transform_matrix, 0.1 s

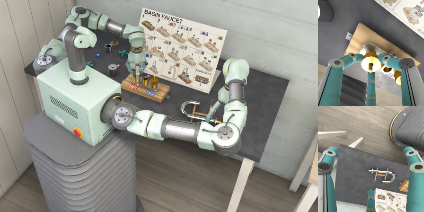R 376 -455 1107, 0 0 -100, 0 100 0, 142, tips 0 -82 147, 71 41 147, -71 41 147. L 507 122 933, 0 0 -100, 96 -30 0, 35, tips 0 25 146, 22 -13 146, -23 -12 146. Base. Camera -656 -847 2205, 58 41 -71, 60 -80 3
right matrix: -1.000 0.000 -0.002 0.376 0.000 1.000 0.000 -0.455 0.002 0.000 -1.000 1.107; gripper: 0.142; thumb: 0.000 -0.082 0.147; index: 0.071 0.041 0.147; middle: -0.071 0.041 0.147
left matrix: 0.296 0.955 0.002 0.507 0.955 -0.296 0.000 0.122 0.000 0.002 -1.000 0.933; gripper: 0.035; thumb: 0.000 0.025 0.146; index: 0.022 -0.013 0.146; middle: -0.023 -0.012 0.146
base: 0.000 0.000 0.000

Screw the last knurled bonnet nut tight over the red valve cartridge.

right matrix: -1.000 0.000 -0.001 0.376 0.000 1.000 -0.001 -0.455 0.001 -0.001 -1.000 1.107
left matrix: 0.801 0.599 0.000 0.506 0.599 -0.801 0.000 0.123 0.000 0.000 -1.000 0.933; gripper: 0.021; thumb: 0.000 0.008 0.139; index: 0.003 -0.001 0.136; middle: -0.001 0.000 0.135
